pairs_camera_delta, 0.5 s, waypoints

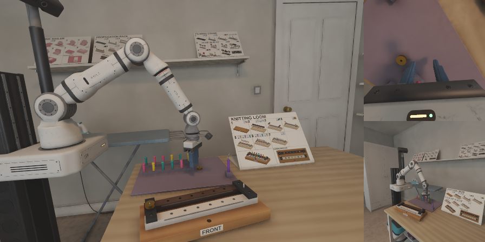R 61 207 815, 7 99 15, -49 16 -85, 40. Base. Camera 406, -6 -99 -15

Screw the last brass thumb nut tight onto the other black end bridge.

position x=+32 y=+15 z=+63 rotation rx=-1.6 ry=-25.2 rz=-4.3
